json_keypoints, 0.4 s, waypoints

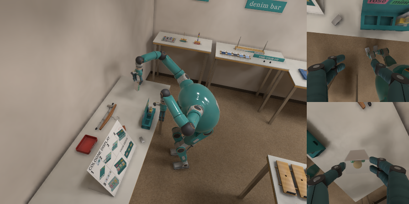R 542 -210 224, 7 0 -100, 58 -81 4, 53, tips 0 -36 145, 12 34 147, -12 34 147. L 355 249 214, 0 0 -100, -31 -95 0, 61, tips 0 40 146, 12 -38 147, -12 -38 147. Base. Camera 581 1285 1307, -10 -74 -67, -99 9 6
{"right": {"points": [533.9, -209.8, 343.5, 520.7, -180.0, 222.3, 563.3, -239.7, 225.2], "thumb": [0.0, -36.3, 145.4], "index": [11.5, 34.0, 146.7], "middle": [-11.5, 34.4, 146.7]}, "left": {"points": [355.3, 248.2, 333.8, 342.3, 210.1, 213.7, 367.4, 287.3, 214.0], "thumb": [0.0, 40.0, 145.7], "index": [11.5, -38.3, 146.9], "middle": [-11.5, -38.3, 146.5]}, "base": [0.0, 0.0, 0.000]}

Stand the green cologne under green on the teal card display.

{"right": {"points": [479.7, -81.6, 399.5, 487.6, -57.6, 278.6, 500.5, -114.7, 282.4], "thumb": [0.0, -26.2, 143.6], "index": [11.5, 25.5, 145.5], "middle": [-11.5, 25.9, 145.5]}, "left": {"points": [355.2, 248.0, 334.2, 342.3, 210.0, 214.1, 367.3, 287.0, 214.3], "thumb": [0.0, 39.7, 145.8], "index": [11.5, -38.6, 146.9], "middle": [-11.5, -38.6, 146.5]}, "base": [0.0, 0.1, 0.000]}
